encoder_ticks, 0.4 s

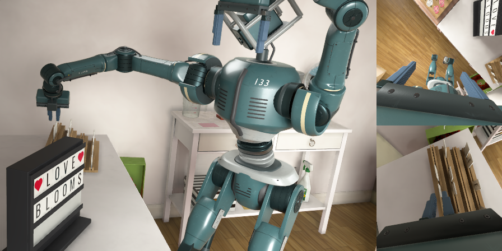R joints 112 79 -123 76 -107 98 -54, 347 -656 170, -33 -38 -86, -75 66 0, 15. L joints 160 13 -132 68 -24 106 -143, 399 121 556, 0 0 -100, 0 -100 0, 110. Torso joints 386. Base. Camera 1288 646 637, -78 -56 -28, -61 79 11
3325,2948,646,2908,827,3165,1438,15,3867,2197,541,2818,1770,3255,422,110,386,0,0,2048

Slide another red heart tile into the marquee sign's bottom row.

3263,2936,634,2896,845,3099,1462,15,3867,2197,541,2818,1770,3255,422,110,386,0,0,2048
